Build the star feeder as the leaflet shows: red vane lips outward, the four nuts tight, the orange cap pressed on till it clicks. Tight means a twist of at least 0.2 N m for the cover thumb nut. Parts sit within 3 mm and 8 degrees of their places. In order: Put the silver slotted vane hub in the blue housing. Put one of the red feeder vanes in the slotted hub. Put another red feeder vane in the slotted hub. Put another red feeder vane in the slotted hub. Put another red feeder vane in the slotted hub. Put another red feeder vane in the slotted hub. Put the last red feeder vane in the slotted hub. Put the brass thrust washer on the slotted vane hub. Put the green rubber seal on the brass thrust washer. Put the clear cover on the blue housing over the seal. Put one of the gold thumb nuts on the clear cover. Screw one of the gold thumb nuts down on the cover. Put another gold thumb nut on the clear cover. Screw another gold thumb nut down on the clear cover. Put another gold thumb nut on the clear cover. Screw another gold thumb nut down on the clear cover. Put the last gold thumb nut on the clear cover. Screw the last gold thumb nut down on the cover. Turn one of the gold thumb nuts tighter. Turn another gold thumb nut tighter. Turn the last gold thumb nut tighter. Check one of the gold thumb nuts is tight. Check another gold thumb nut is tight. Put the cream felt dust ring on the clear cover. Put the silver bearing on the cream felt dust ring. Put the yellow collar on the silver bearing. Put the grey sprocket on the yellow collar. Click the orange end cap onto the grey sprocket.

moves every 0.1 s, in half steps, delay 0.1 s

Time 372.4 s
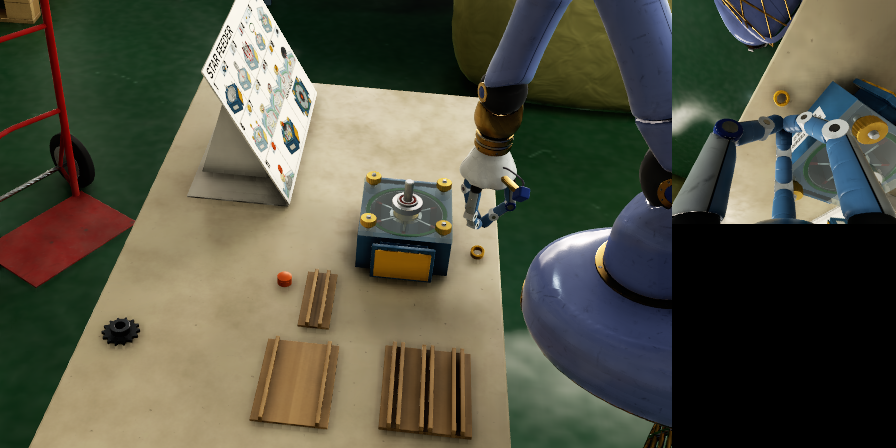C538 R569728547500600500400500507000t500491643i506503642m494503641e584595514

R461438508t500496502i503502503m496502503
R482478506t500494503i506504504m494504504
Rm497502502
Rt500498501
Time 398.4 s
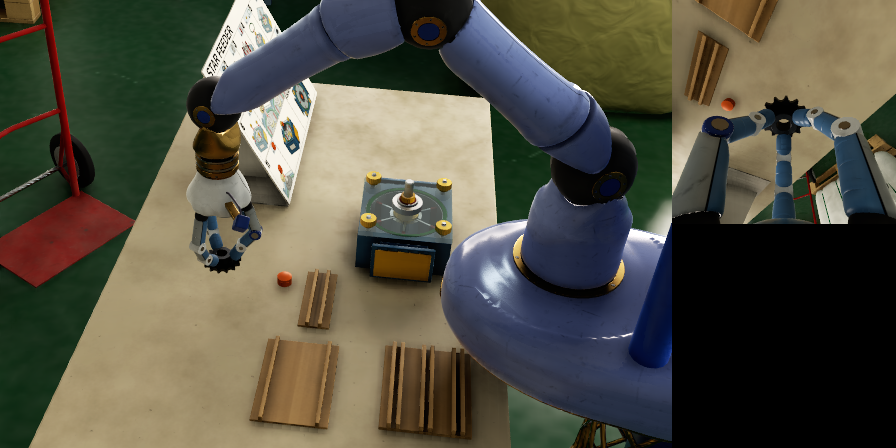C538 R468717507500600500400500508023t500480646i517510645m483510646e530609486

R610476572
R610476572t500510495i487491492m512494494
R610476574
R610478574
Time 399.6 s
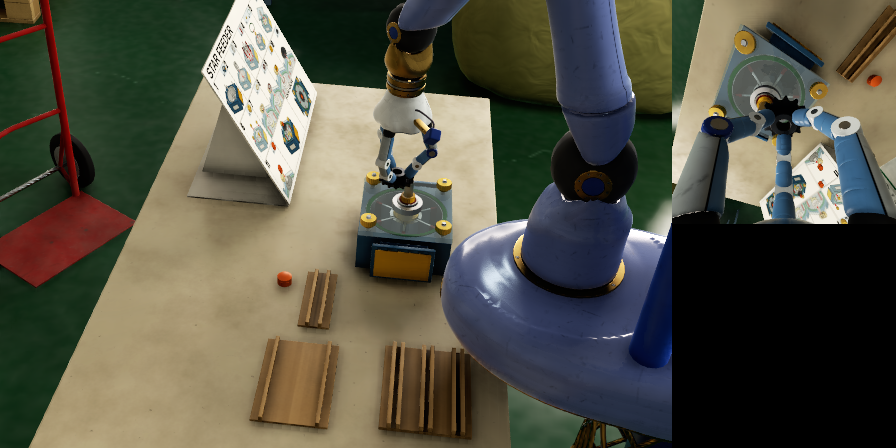C538 R536708551500600500400500508023t500480645i517509645m483510646e569586506

R524508518501500498500
hold
hold
hold
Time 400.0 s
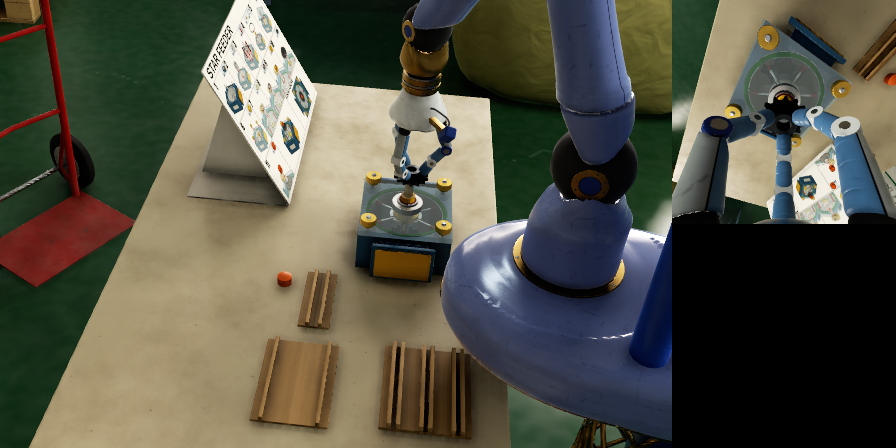C538 R539709553500600500400500508023t500480645i517509645m483510646e569586507

R500500500
R502502501
R502506501e487504499
R500510500
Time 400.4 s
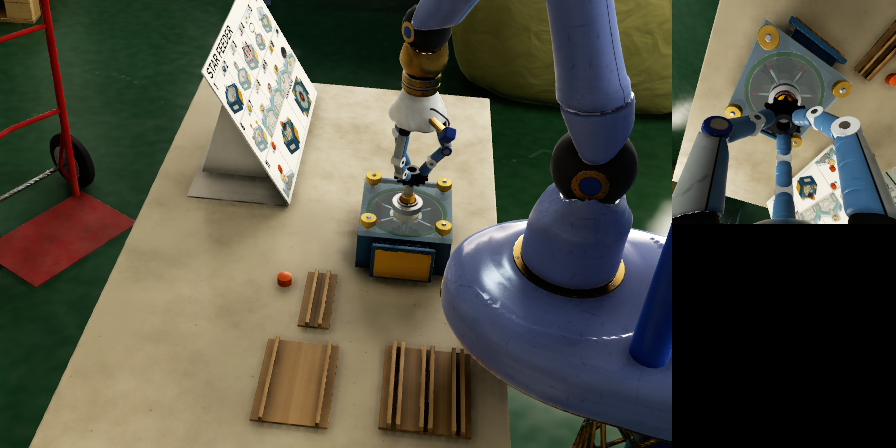C538 R539710553500600500400500508023t500480645i517509645m483510646e569586507

R500510500
R500510500
R500510500m511493494
R500512500
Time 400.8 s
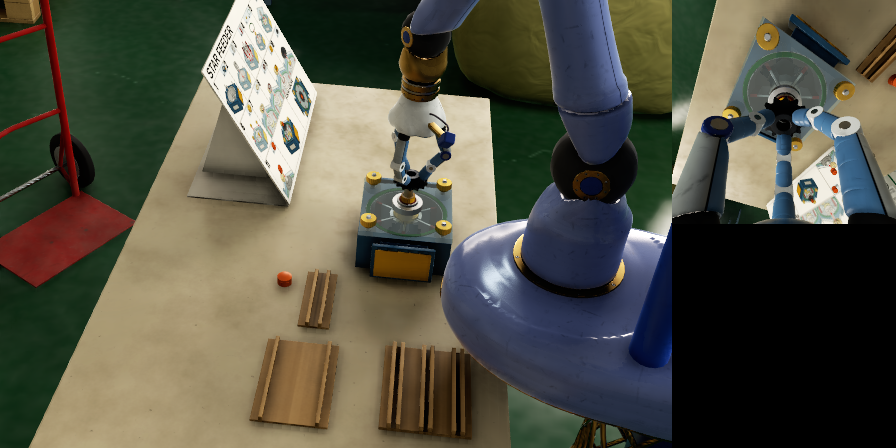C538 R539712553501600500400501508023t500480645i517509645m483510645e566587507

R502512501
R502510501
R502510501
R500512500
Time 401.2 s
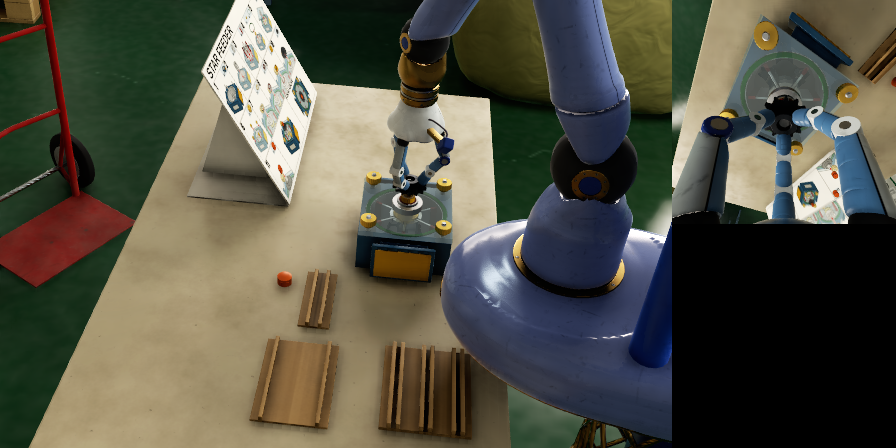C538 R539714553501600500400501508023t500480645i517509645m483510645e564588508

R500512500
R500510500
R502510501
R502510501
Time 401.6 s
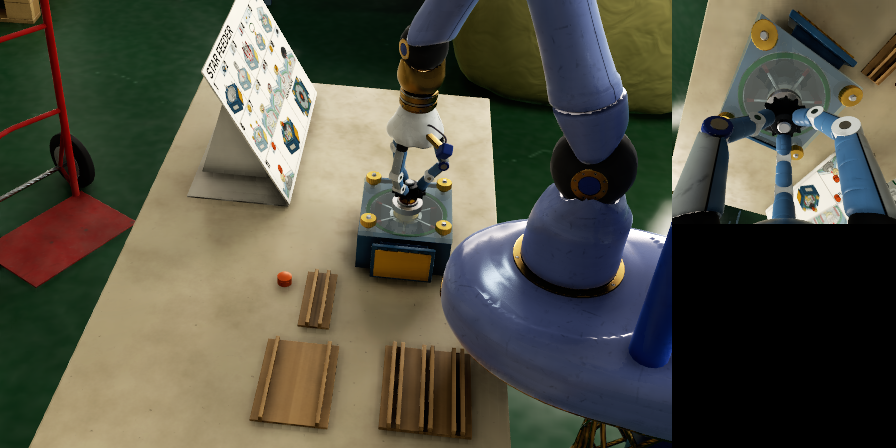C538 R539717553501600500400501508023t500480645i517509645m483510645e561589510

R500512500
R500510500
R500498500i486492493m510494496
hold
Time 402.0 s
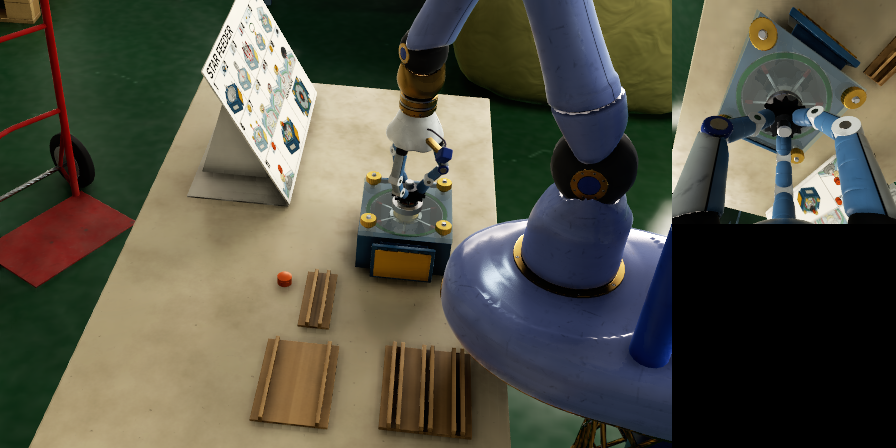C538 R539718553501600500400501508023t500480645i517509645m483509645e560589511

hold
hold
hold
hold
R502502501t501509496i487492493m510494495
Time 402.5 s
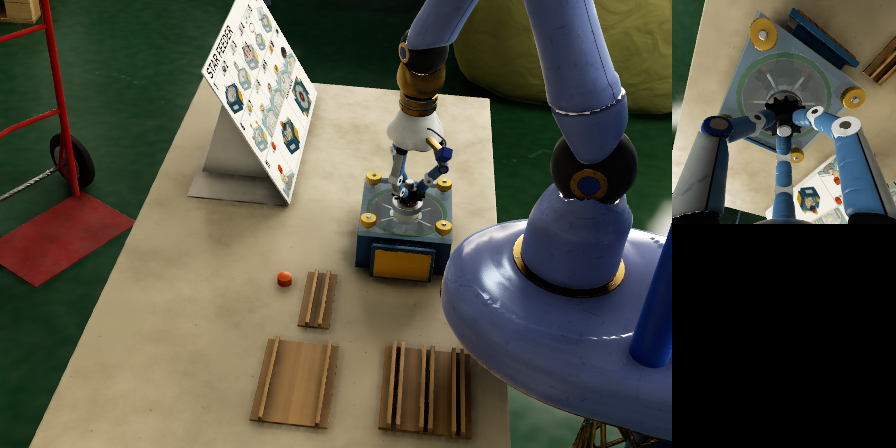C538 R539718553501600500400501508023t500480645i517510645m483510646e561589510

Rt500504498i494497497m505497498
Rt500499500i500500501m499500500
Rt500499500i501500500
R501500498t500498500i501501500m498501500
